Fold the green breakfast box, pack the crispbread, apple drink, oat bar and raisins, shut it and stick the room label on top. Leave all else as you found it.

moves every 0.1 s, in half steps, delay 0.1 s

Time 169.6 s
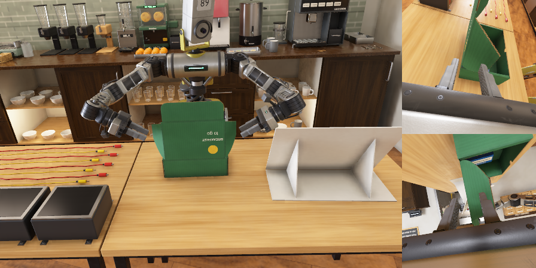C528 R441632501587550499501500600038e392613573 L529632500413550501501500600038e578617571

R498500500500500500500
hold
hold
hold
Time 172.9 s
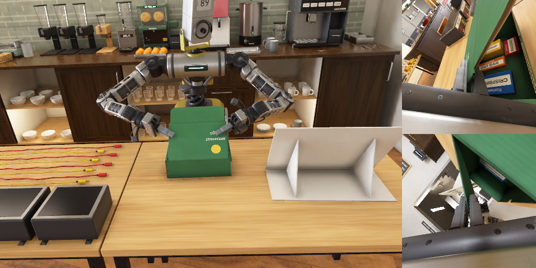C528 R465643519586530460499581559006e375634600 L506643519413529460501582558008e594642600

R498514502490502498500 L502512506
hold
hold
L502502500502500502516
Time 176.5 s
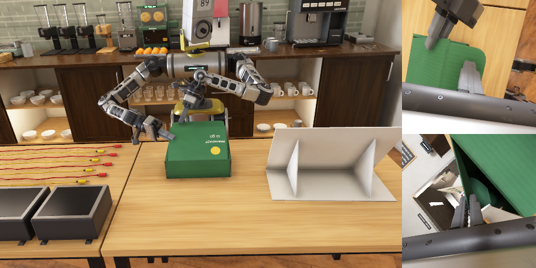C528 R464647521586526456498587549006e375637603 L469641545457587476500526596000e560618564

L501538476
L503534470
L503528466
L503522466
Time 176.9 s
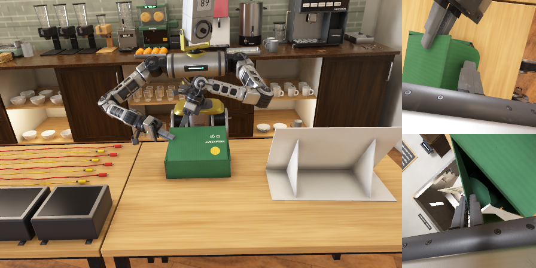C528 R464646520586526456499587549006e375637603 L469647539457587477500526597000e560621565

R502502506498498496500 L503524474
R502510508490498496500 L502530488
R502514510484498498500 L502534498
R502518512482498498500 L502532504
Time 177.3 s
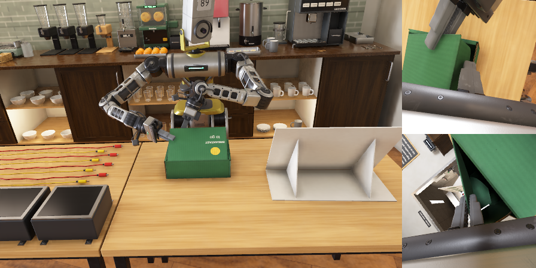C528 R464648521586522454499591541006e376640606 L469652537457587477501526597000e560623566

R502514510488498498500 L502524502
hold
hold
L502500498
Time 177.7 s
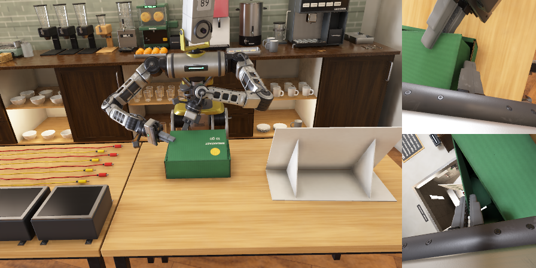C528 R464650522586518452499594535005e377643608 L469655538457587477500526597000e560625566

L502484504
L504464510
R502506506 L512444508
L524442507
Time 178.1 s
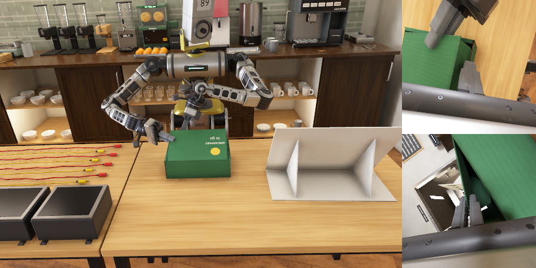C528 R464649522586519453499593536005e377642608 L469650540458587476500526597000e560623566

L544452493
L564464477
L573472468
L567480463
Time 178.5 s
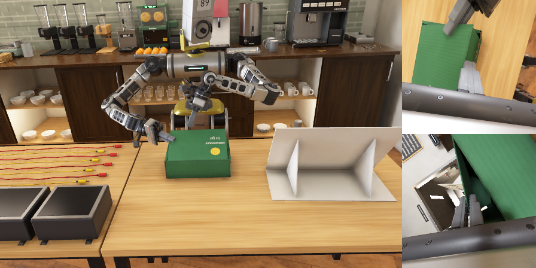C528 R464649522586519453499594535005e377642608 L482640536458587476500526596000e570618567

L543500459
L521518458
L509526474
R500504502500500498517 L502522496
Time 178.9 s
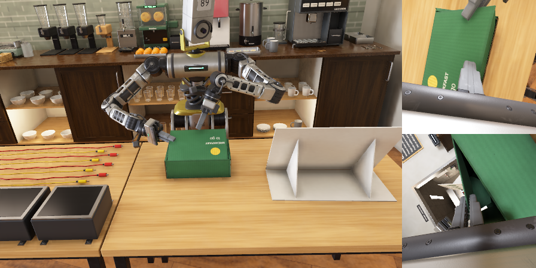C528 R464649522586519453499593535005e377642608 L489642529458587477500526597000e574619569

R500502502 L500512504
R498498500
R480496500
R458494499500500502500
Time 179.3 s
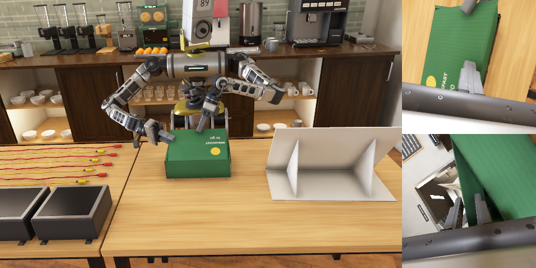C528 R464650522586518453500593536023e377643608 L489643529457587476500526596000e574619569

R448484505500500518500
R450474513501498536500 L500506502
R462464519501498548500 L500518508
R474462519501500552500 L500530512
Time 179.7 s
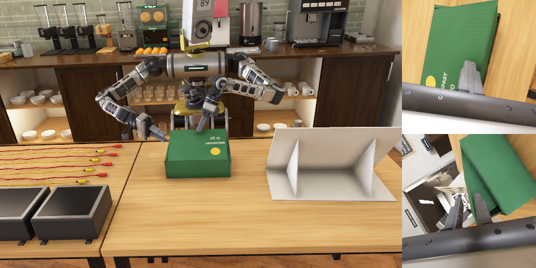C528 R453646524582533454483592536022e370634610 L489644529458587476500526596000e574619569

R484474512501502534500 L500540514
L500542512
R500500500500500502500 L500538508
L500530504
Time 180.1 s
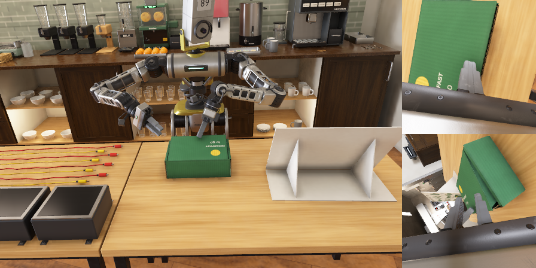C528 R450641526573549453465586536022e366623608 L489652532458587476500526596000e576624572

L500526504
L500520502
hold
L500504500
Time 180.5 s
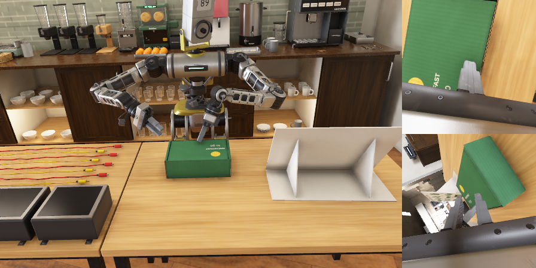C528 R451641526573550453465586536022e366623608 L489657532458587476500526596000e576626573

hold
hold
L500480500e500484494
L506462502
L532452505498500500500
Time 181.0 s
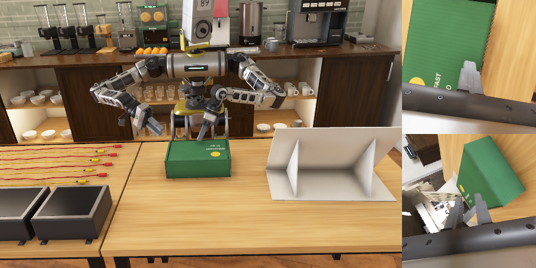C528 R451641526573549453465586536022e366623608 L489653532458588476500526597000e577624572

L560456507496500500500
L590472510494500500500
L608490514492500500536
L618500517492500500500
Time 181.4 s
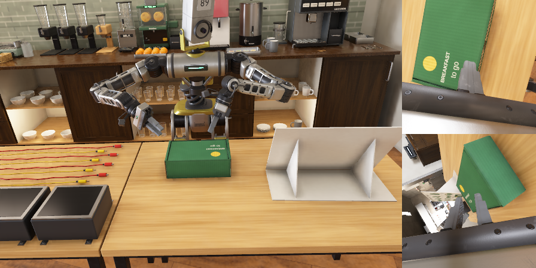C528 R451641526573549453465586536022e366623608 L504647534458587473500530596000e586621577

L620500519492500502500
L618500519490500500500
L618500517490500500500
L618498517492500500500
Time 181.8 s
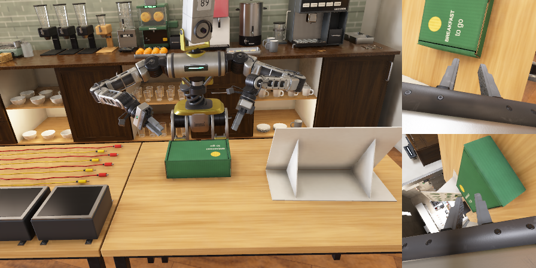C528 R451641526573549453465586536022e366623608 L533647539457584466500537593036e609615604

L618498517492500500500
L618500517492500500500
L618500515492500500500
L618498517492500500500
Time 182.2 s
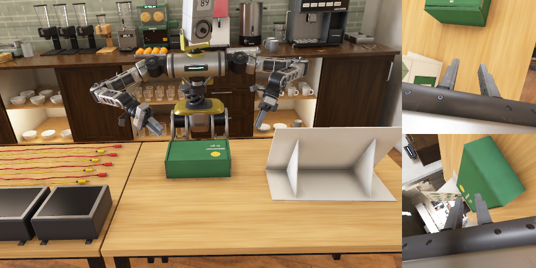C528 R451641526573549453465586536022e366623608 L555646542457582462500542591036e616605622

L620498517490500500500
L620500517490500498500e497456566
L618500517492500498500e495474554
L618498517492500500500e493478540
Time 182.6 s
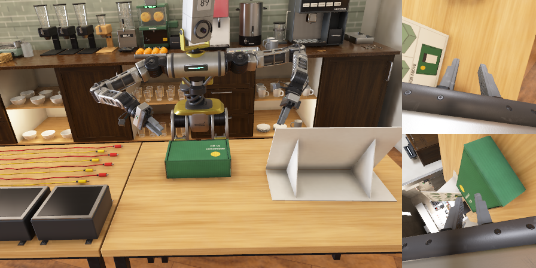C528 R450641526573549453465586536022e366623608 L581646546458579456499549587036e617592639

L618500517492500500500
L618500517490500500500
R500500500 L614502516490500498500
L596522512492500498500
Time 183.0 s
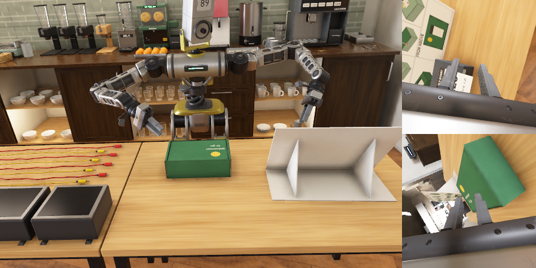C528 R451641526573549453465586536022e366623608 L607646549458576450499555584036e616589645

L572544504
L540564497498500500500
L512572492
L500548494
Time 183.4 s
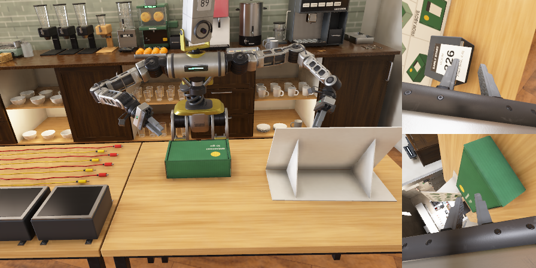C528 R451641526573549453465586536022e366623608 L620656550458574448499557582036e616592643

L500516498500500498500
hold
hold
L500500500
hold
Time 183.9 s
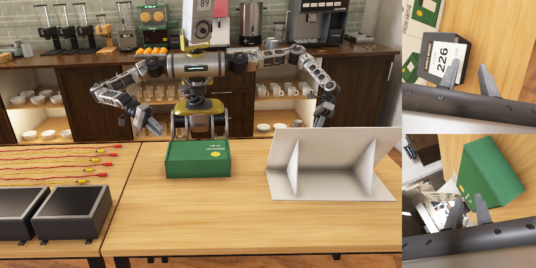C528 R451641526573549453465586536022e366623608 L620660549458574448500557582036e617594641

L500502496
L498504488
L498506478
L501504470
L501504466
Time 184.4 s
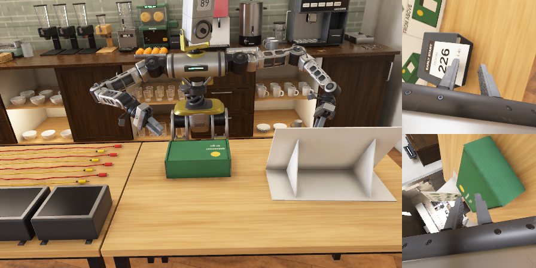C528 R451641526573549453465586536022e366623608 L619661546458574448499557582036e617596637

L501500466
L499494476500500500482
L498480490
L500474498500500500474
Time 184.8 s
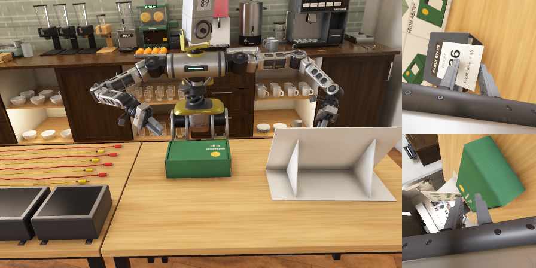C528 R450641526573549453465586536022e366623608 L619659541458574448499557582018e617598634

L500476498
L500492508
hold
L500494500
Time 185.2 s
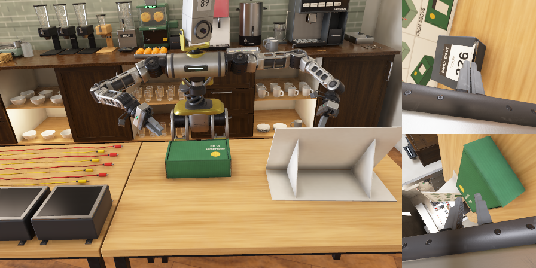C528 R451641526573549453465586536022e366623608 L619655540458574448500557582000e617597634

L500490500
L500478502
L500462504
L500444498
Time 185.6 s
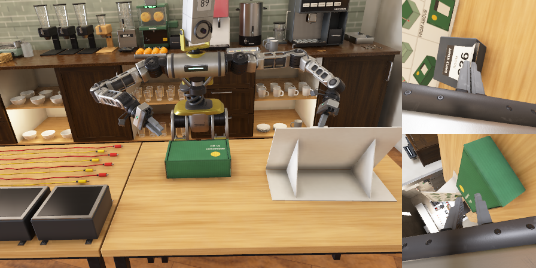C528 R451641526573549453465586536022e366623608 L619652541458574448499557582000e617596636

L500430492
L500426490
L500432490
L500452492
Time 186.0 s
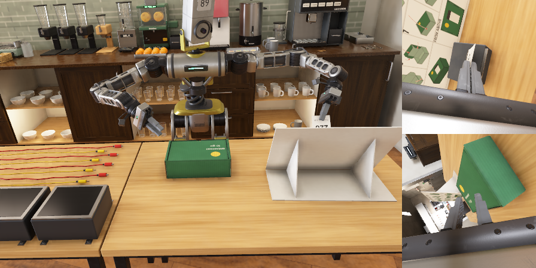C528 R451641526573549453465586536022e366623608 L619639540458574448500557582000e617596636

L500478496
hold
hold
L480502496
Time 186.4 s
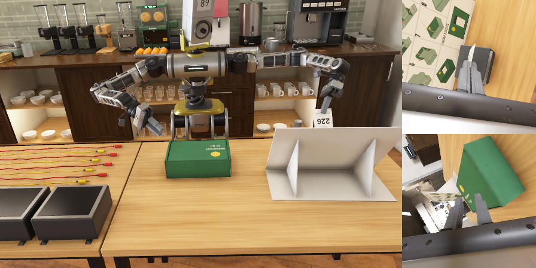C528 R451641526573549453465586536022e366623608 L619632539458574448499557582000e617596635

L456502493
L424500488
L398500486
L384500484
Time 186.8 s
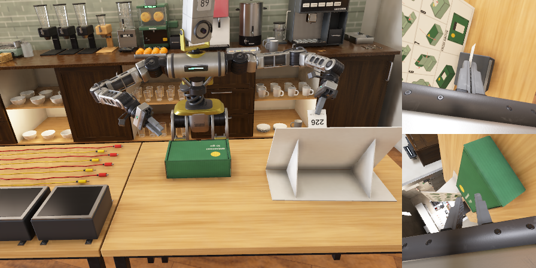C528 R451641526573549453465586536022e366623608 L607632537458574448500557582000e617596636

L382500483
L384500482
L384500482
L382498483
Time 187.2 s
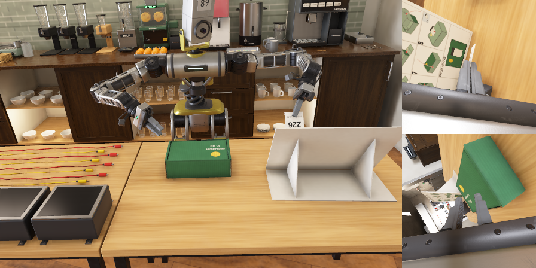C528 R451641526573549453465586536022e366623608 L582633533458574448500557582000e617598631

L382500483
L382500481e491526430
L382500481500502500500
L382498483
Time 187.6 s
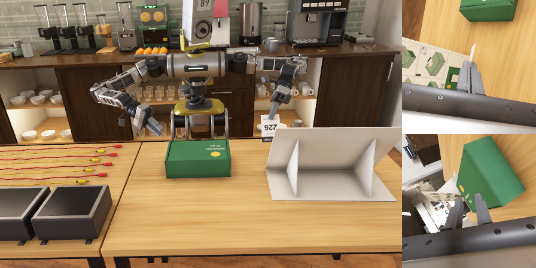C528 R451641526573550453465586536022e366623608 L556633529458574448500557582000e615604616

L384500484
L384500484
L382500483
L380500483
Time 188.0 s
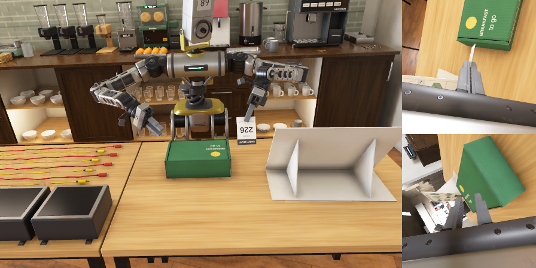C528 R451641526573550453465586536022e366623608 L534633526458575449501557582000e609609601

L382500481e430512408
L382500481
L382500483498502502500
L384502486
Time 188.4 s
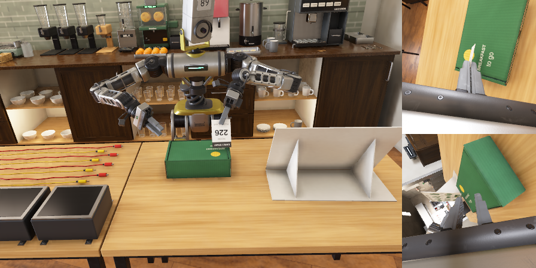C528 R451641526573550453465586536022e366623608 L508633522458575449501557582000e593612581

L394508486
L422522488500500500500
L452536495
L480540514
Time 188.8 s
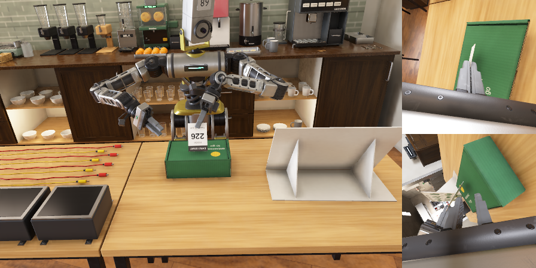C528 R450641526573549453465586536022e366623608 L485636518457574449501557582000e574616568

L495538530
L501540532
L501540528
L502540522
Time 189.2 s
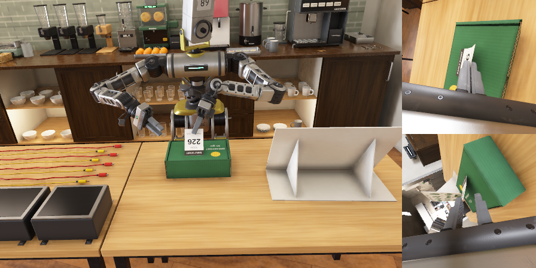C528 R451641526573549453465586536022e366623608 L484645524457574449501557582000e576621571

L502540518
L500536512
L500528506500500500516
L500512496
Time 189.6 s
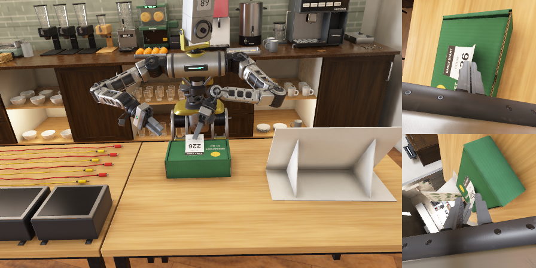C528 R451641526573549453465586536022e366623608 L484652527457574449501557582000e577624572

L500498490
L500492502
L500496520
L501494532e508496502
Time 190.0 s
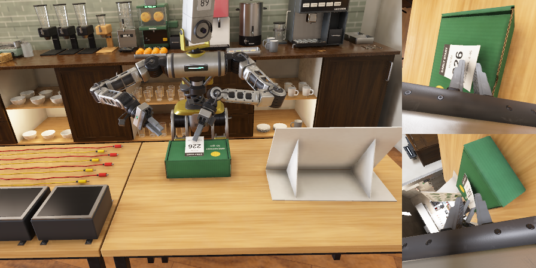C528 R450641526573549453465586536022e366623608 L484653527457574449501557582016e577625573

L501490536e506492500
L499478524
L500472512
L500478504
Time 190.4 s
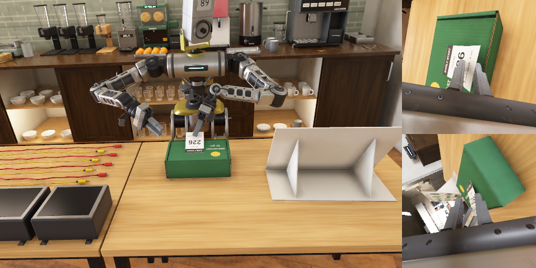C528 R451641526573549453465586536022e366623608 L484650533457574448501558582016e578623573

hold
hold
hold
hold
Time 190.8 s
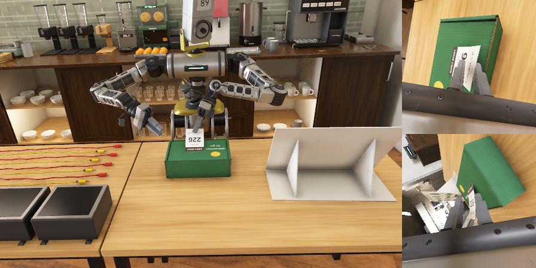C528 R451641526573549453465586536022e366623608 L484647534457574448501557582016e578622572

hold
R502500496506502500478 L500500500500500500484
R504502490514506500500
R508502482526512501500
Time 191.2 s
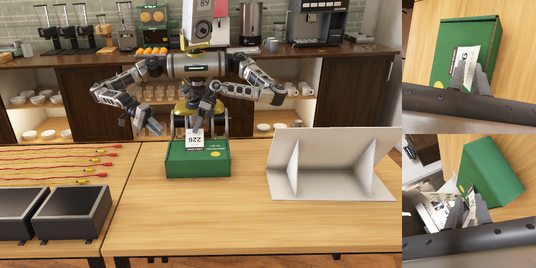C528 R451641526573550453465586538018e366623607 L484647534457574448501557582008e578622572

R513504474538516501500 L500498496
R517504470546520501500 L498490484
R519504466552524501500 L499480468
R519504466554524501500 L499470454
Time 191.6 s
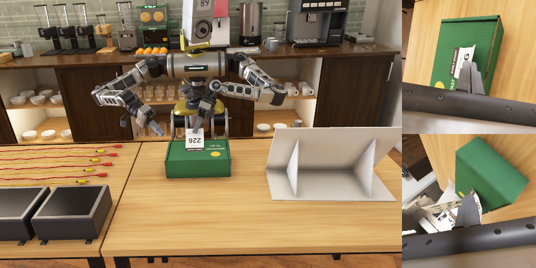C528 R453642521568562460470573562000e372624597 L484647532457574448501557582000e577621572

R519504466554524503500 L499464444
R521504468554524503500 L497464444
R521502468554524501500 L497472454
R523502468552524501500 L498500486
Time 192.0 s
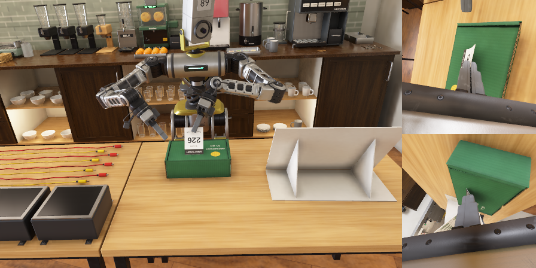C528 R457643514561576477483540590000e383621582 L484640521457574449501557582000e574617569

R527504471548522503500 L502530516
R536510479538518503500 L503544530
R546516485526512501500 L501544528
R554524491512506500500 L500540522
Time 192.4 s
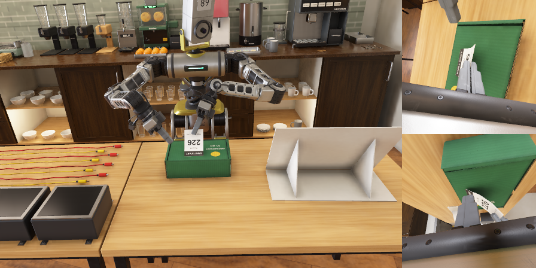C528 R465644507557582498499504600000e400617569 L484645523457574449501557582000e575621570

R558526495504504500500 L500540518
R552526497 L500534512
R540522499 L500528508
R524510501 L500518504
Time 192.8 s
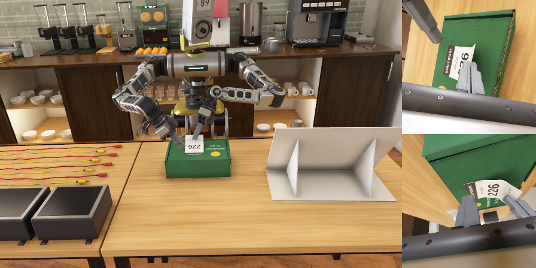C528 R476650506557582500502499600000e408618566 L484652526457574448501558582000e576625572

R508504500
hold
hold
R522512504
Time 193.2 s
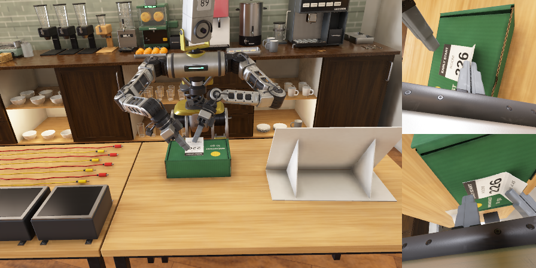C528 R478651506557582499502500600000e408619566 L484654526457574448501558582000e576625573

R540526509
R538528509
R522520504
R510514500
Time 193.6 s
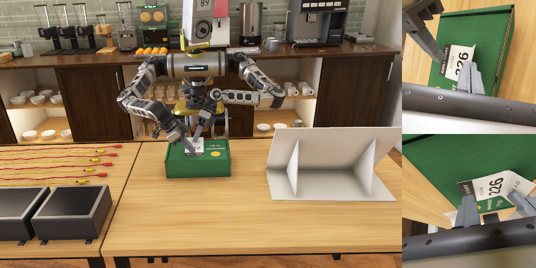C528 R485655508557582499502500600000e412621566 L484654526457574448501557582000e576625573

R502514500 L500498500500500500516
R500512500 L500496496
L500492492502500500518
L500494506
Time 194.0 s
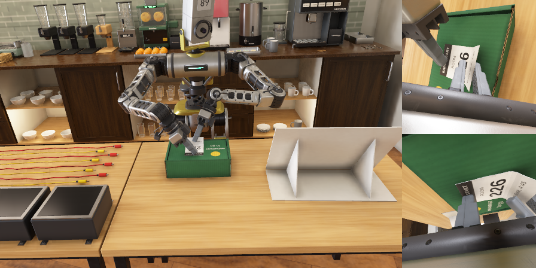C528 R486656508558582499502500600000e412621566 L484654526457574448501557582018e576625572

L499498528
L501500536
L501496532
L501488530
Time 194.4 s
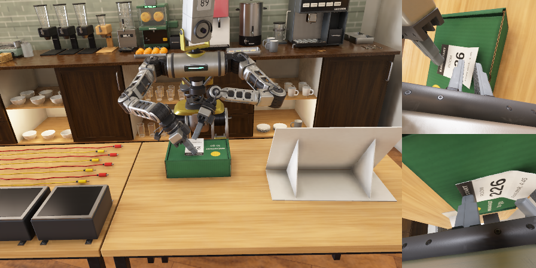C528 R486656508558581499502500600000e412622566 L484653531457574449501557582018e577625573

L501476528
L502464518
L504462510500500500540e502474492
L516472502504500500540
